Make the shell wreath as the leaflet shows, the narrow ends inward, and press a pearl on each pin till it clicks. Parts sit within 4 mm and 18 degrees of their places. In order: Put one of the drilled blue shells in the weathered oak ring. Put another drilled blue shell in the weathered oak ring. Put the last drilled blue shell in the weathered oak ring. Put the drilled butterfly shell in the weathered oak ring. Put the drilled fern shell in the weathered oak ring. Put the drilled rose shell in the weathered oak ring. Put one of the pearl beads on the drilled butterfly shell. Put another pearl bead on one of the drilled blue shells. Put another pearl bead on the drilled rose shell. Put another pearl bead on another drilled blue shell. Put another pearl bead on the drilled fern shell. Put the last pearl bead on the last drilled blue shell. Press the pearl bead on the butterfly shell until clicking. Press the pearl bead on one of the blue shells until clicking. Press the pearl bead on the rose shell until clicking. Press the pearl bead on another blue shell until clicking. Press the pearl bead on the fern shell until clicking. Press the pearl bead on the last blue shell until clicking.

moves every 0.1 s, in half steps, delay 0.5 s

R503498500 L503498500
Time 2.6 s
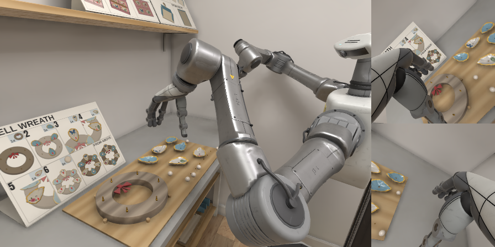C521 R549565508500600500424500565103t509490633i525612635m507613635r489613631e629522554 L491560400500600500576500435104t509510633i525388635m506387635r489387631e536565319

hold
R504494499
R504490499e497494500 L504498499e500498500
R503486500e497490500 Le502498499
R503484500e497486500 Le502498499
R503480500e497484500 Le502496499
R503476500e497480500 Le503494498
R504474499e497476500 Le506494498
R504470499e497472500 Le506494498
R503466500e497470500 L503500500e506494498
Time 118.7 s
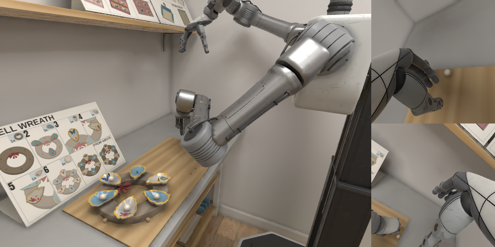C521 R509507499500600500413500549103t509490633i525612635m507613635r489613631e578463559 L502607498500600499513499401029t515472634i525427635m507426635r489456572e516566384

L502514499
hold
hold
hold
hold
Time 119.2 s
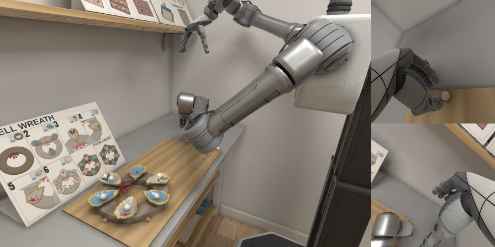C521 R509507499500600500413500549103t509490633i525612635m507613635r489613631e578463559 L505615514500600499503499400029t515472634i525427635m507426635r489456572e516566402

hold
L499498496
hold
hold
hold
L506516498
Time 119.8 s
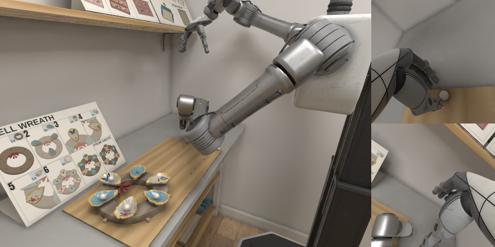C521 R509507499500600500413500549103t509490633i525612635m507613635r489613631e578463559 L505616514500600500503500400029t515472634i525427635m507426635r489456572e517567402

L509530499
L507532500
L503524500
L502516499
hold
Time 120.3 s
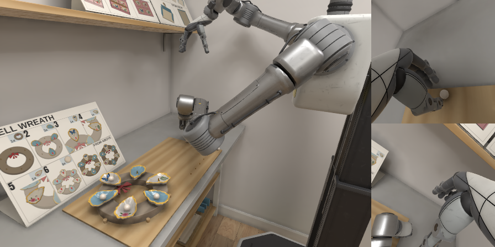C521 R509507499500600500413500549103t509490633i525612635m507613635r489613631e578463559 L505616514500600500503500400029t515472634i525427635m507426635r489456572e517567402

L502500499
hold
hold
Lt500499500m500502500
Lt501495500i500504500m500505500
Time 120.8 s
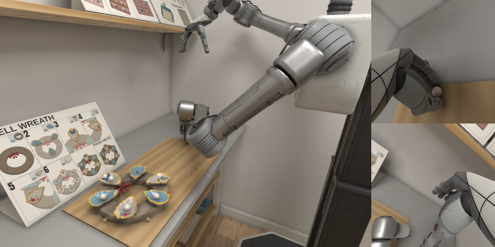C521 R509507499500600500413500549103t509490633i525612635m507613635r489613631e578463559 L506623514500600500503500400029t515472634i525427635m507426635r489456572e520569402

Lm500505500
Lt501496500i500504500m500505500
Lt501497500i500504500m500505500
Lt500497500i500504500m500505500
Lt501497500i500504500m500505500
Lt501496500i500504500m500506499
Lt500501500i500504500m500500499
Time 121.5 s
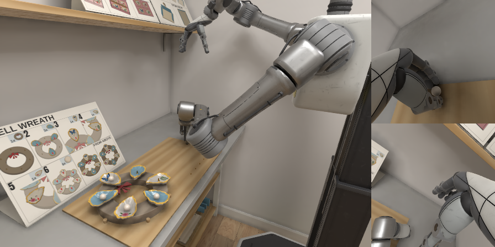C521 R509507499500600500413500549103t509490633i525612635m507613635r489613631e578463559 L506623514500600500503500400022t515468634i525430635m507430635r489456572e520569402

Lt500497499i500501500m500502499
Lt501491497i499502499m500504498r500500498
Lt501486496i499504498m500507498r500500497
L502494499t501490497i499504498m500505498r500500497
L502472499t501491497r500500497
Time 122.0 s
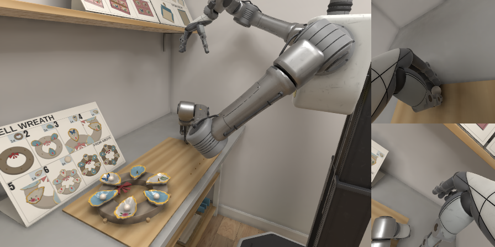C521 R509507499500600500413500549103t509490633i525612635m507613635r489613631e578463559 L506623514500600500503500400014t516466634i525435635m507436636r489456572e520569402

L500444497t501491498r500500497
L498428484500502500500t501490498i499505499r500500497
L493426466500508500500t501489498m499506498r500500497
L483448436500514500500t501488496i499506498m499506497r500499497
L476474411499518498500t501487496i499507498m500507497r500499497
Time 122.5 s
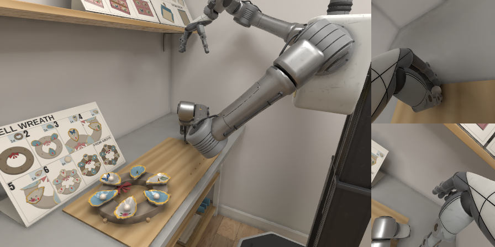C521 R509507499500600500413500549103t509490633i525612635m507613635r489613631e578463559 L506623514500600500503500400012t516464634i525435635m507437635r489456569e520569402

L471490398499520498500t501486496i499508498m500508497r500499497
L470494396499522498500t501486496
L471494395499522498500t501486496r500499498
L471496395499522498500t501486495
L471496398499522498500t501486495r500499499
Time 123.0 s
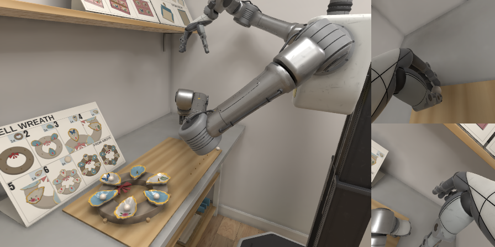C521 R509507499500600500413500549103t509490633i525612635m507613635r489613631e578463559 L504607506499600501497501400011t516464634i525435635m506437636r489456564e513563394

L470496396497522500500t501486496
L471496395497520500500t501486496i499508497
L473494397499520498500t501486496
L471494398499522498500t501486496
L470496396499522498500t501486495
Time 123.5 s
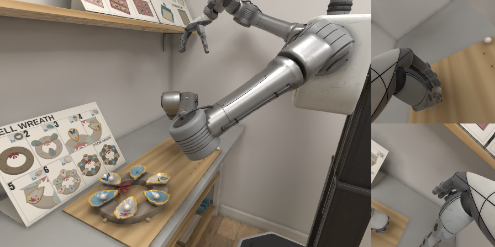C521 R509507499500600500413500549103t509490633i525612635m507613635r489613631e578463559 L496606478499600501478501402011t516464634i525436636m507438636r489454561e508552369

L471496395499522498500t501485495
L471494398499522498500t501485495
L473496397499522498500t501486496
L473498404497520500500t501486496m500507497
L479508426497514500500t501486496
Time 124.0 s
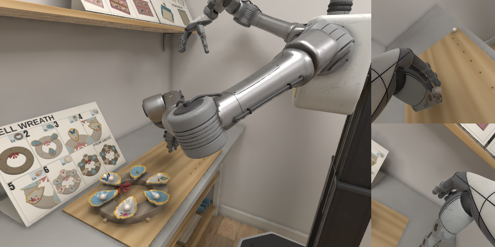C521 R509507499500600500413500549103t509490633i525612635m507613635r489613631e578463559 L488604450499600501459500409011t516464634i526436635m507438636r489454560e509539349

L489518454499510498500t501485495
L495514476t501485495
L499506491t501485495
Lt501486496
L503498500498500501500t501486496
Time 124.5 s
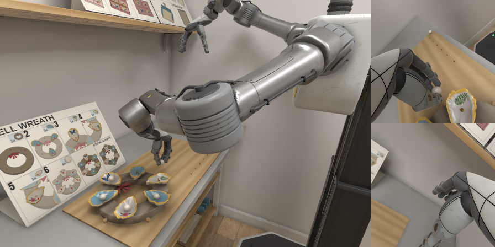C521 R509507499500600500413500549103t509490633i525612635m507613635r489613631e578463560 L480604423499600501442500419011t516464634i526436635m507438636r489454560e513530337

Lt501486496
Lt501485495
Lt501485495
Lt501485495
L504498502t501486495
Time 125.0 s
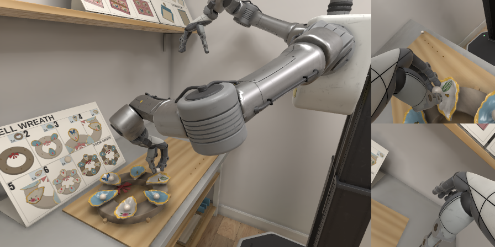C521 R509507499500600500413500549103t509490633i525612635m507613635r489613631e578463560 L478607416500600501438501421011t516464634i526436635m507438636r489454560e514530335

Lt501486496
Lt501486496
Lt501485496
Lt501485495
Lt501485495
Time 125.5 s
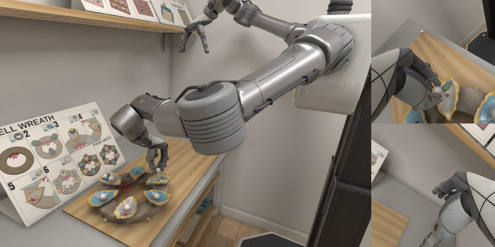C521 R509507499500600500413500549103t509490633i525612635m507613635r489613631e578463560 L478607416500600500438500421011t516464634i526436635m507438636r489454560e514530335

L504506499t501485495
L508518494t501486495
L507524493t501486495
L505520496t501486495
L504516499t501486496
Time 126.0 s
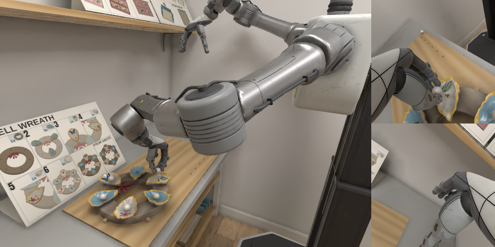C521 R509507499500600500413500549103t509490633i525612635m507613635r489613631e578463560 L478607416500600500438500421011t516464634i526436635m507438636r489454560e514530336

L503514500t501486496
L503510500t501486496
Lt501485496
Lt501485496
Lt501485495m499506497
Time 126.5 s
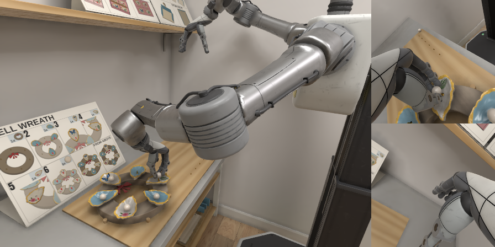C521 R509507499500600500413500549103t509490633i525612635m507613635r489613631e578463560 L479612415500600500438500421011t516464634i526436635m507438636r489454560e515532336

Lt501485495
Lt500492498i499503499m500503499
L503496500t500501500i500501500m501500500
Li500499500m501499500
hold
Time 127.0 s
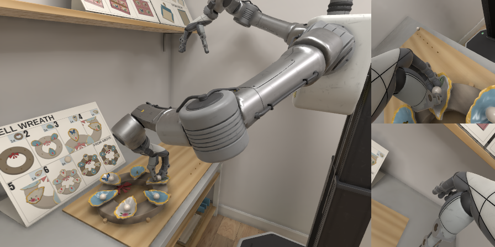C521 R509507499500600500413500549103t509490633i525612635m507613635r489613631e578463560 L479614415500600500438500421011t516464634i526436635m507438636r489454560e515534336

Lt500500499i500499500m500499500
Lt500501500i500498500m500499500
Lt499504500i500495500m500495500r500500501
Lt499507500i500492500m499490499r500502505
Lt499505500r500501506
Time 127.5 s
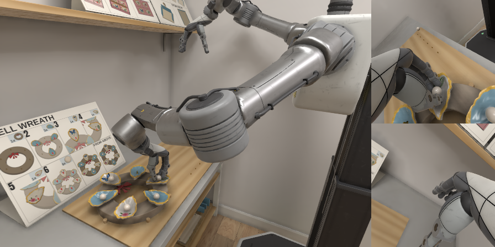C521 R509507499500600500413500549103t509490633i525612635m507613635r489613631e578463560 L479614415500600500438500421014t516466635i526435635m507437636r489454560e515534336

Lr500501506
Lt500502500r500501506
hold
Lr500501503
L503496500
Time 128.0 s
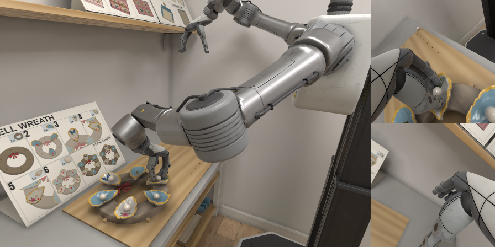C521 R509507499500600500413500549103t509490633i525612635m507613635r489613631e578463560 L479614415500600500438500421023t515470634i526430635m507431636r489454562e515534336

L504482502r500500501
L505456504
L517446517
L540456545t500499500
L559474568
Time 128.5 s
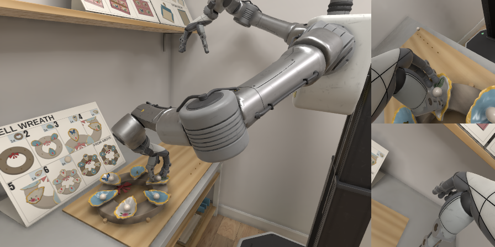C521 R509507499500600500413500549103t509490633i525612635m507613635r489613631e578463560 L479614415500600500438500421029t515472634i526426635m507426635r489456570e515534336

L567490580
L570500583e487526534
L571504582
L570502580502498499500
L573502581
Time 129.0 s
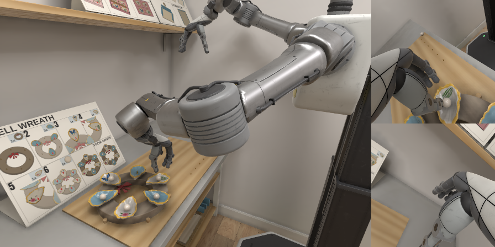C521 R509507499500600500413500549103t509490633i525612635m507613635r489613631e578463560 L483605419499600500438500421031t515473634i526426635m507426635r489456571e515530335

L571502582
L571502582501500502500
L571502582
L571502582
L571502582503498500500
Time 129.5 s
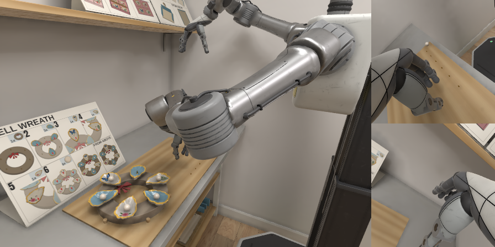C521 R509507499500600500413500549103t509490633i525612635m507613635r489613631e578463560 L500605442500600499439500421030t515472634i526426635m507426635r489456571e512537343

L573502581
L573502581
L570502580
L567506580
L566516575500498500500
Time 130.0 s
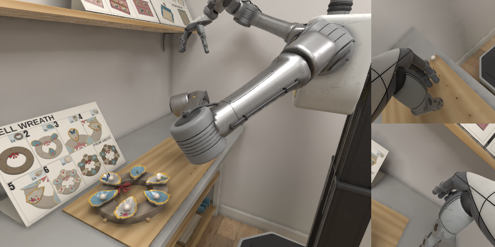C521 R509507499500600500413500549103t509490633i525612635m507613635r489613631e578463559 L519606464500600499439499421030t515472634i526426635m507426635r489456571e510549360

L552530559
L529540531
L511536509
L503522500
hold
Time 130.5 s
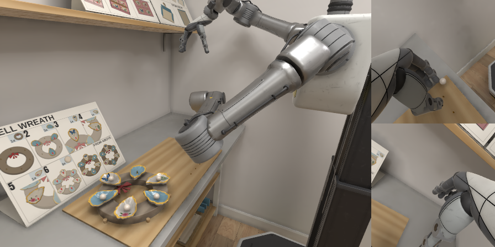C521 R509507499500600500413500549103t509490633i525612635m507613635r489613631e578463559 L537607487500600500440500420030t515472634i526426635m507426635r489456571e512561382

hold
hold
hold
hold
L503500498
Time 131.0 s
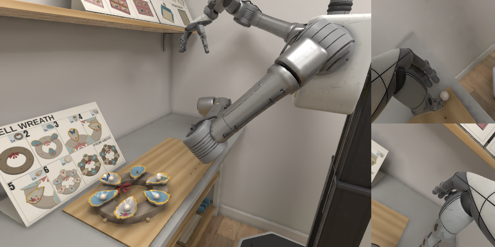C521 R509507499500600500413500549103t509490633i525612635m507613635r489613631e578463559 L544616495500600499440500420030t515472634i526426635m507426635r489456571e517567390

L502500496
hold
hold
hold
L502514499
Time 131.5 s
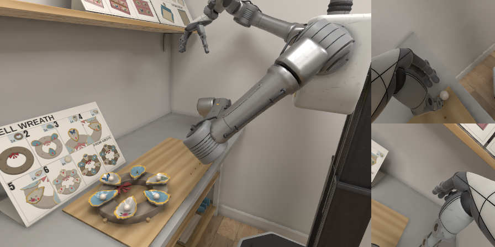C521 R509507499500600500413500549103t509490633i525612635m507613635r489613631e578463559 L544616495500600500440500420030t515472634i526426635m507426635r489456571e517568390

L503530498
L505532496
L503526498
L503516500
hold
L502500499
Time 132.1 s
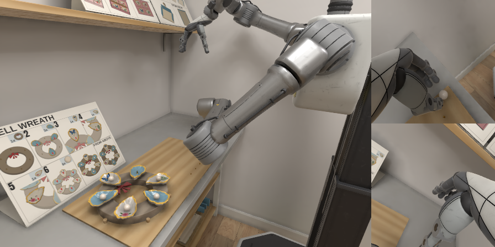C521 R509507499500600500413500549103t509490633i525612635m507613635r489613631e578463559 L544617495500600500440500420030t515472634i526426635m507426635r489456571e518568390

hold
hold
hold
Lt500497500i500504500m500503500
Lt501496500i500505500m500504500
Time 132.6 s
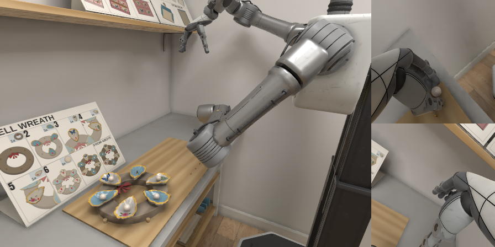C521 R509507499500600500413500549103t509490633i525612635m507613635r489613631e578463559 L545623495500600500440500420030t515472634i526426635m507426635r489456571e520570389

Li500505500m500504500
Lt501497500i500505500m500504500
Lt500497500i500505500m500504500
Lt500497500i500506500m500504500
Lt500497500i500506500m500504500
Lt501497500i500506499m500504500
Lt500501500i499500499m500504500
Lm500505500
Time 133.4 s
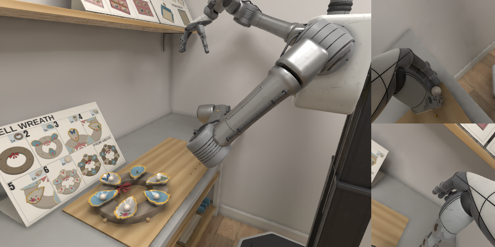C521 R509507499500600500413500549103t509490633i525612635m507613635r489613631e578463559 L545623495500600500440500420020t516468634i526432636m506430635r489456571e520570389

Lt500499500i499501500m501500500
Lt501493498i500504499m500500499r500500499
Lt501489498i499506499m500501499r500500497
Lt501489497m499504498
L503484500t501490497i499506498r500500497
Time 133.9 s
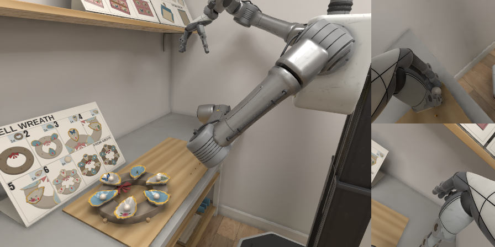C521 R509507499500600500413500549103t509490633i525612635m507613635r489613631e578463559 L545623495500600500440500420013t516466634i526438636m506436635r489456571e520570389

L503458500t501490497m500504498r500500497
L494436495t501491498r500500497
L482426486500496500500t501491498r500500497
L462438468500490500500t501489497i498507498r500499497
L438464451500484500500t501488496i498508497m500504498r500499497
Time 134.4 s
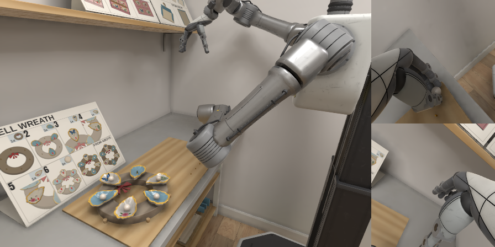C521 R509507499500600500413500549103t509490633i525612635m507613635r489613631e578463559 L545623495500600500440500420011t516465634i526438636m507437635r489456569e520570389

L422484440500480500500t501486496m500505498r500499497
L416492435500478500500t501487496i498509497e495478425
L416494435500478500500t501487496r500499498
L417496436499480498500t501487496
L417496436498480501500t501487496r500498499
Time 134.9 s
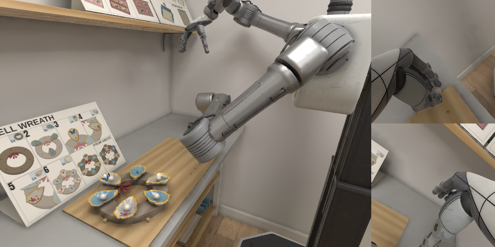C521 R509507499500600500413500549103t509490633i525612635m507613635r489613631e578463559 L540608491499600500443500418010t516464634i526438636m507438635r489456564e514564385

L417496436498478501500t501487496
L417496436498478501500t501487496
L417496436498478501500
L417494436500478500500
L417494436500480500500
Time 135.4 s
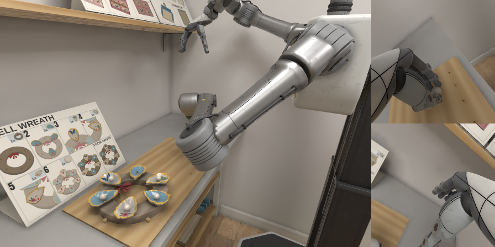C521 R509507499500600500413500549103t509490633i525612635m507613635r489613631e578463559 L518606474500600501460501408010t516464634i526438636m507438635r489454561e513557365

L418496438498480501500
L418494438500478503500
L418494438500478503500
L417494436498478501500
L417494436498478501500
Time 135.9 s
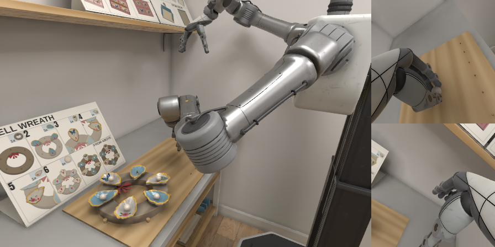C521 R509507499500600500413500549103t509490633i525612635m507613635r489613631e578463559 L495605456500600500480500402010t516464634i526438636m507438635r489453560e514547349

L420494437500480500500
L433502447500482500500
L456514465500488503500
L477516482500494503500
L493508493
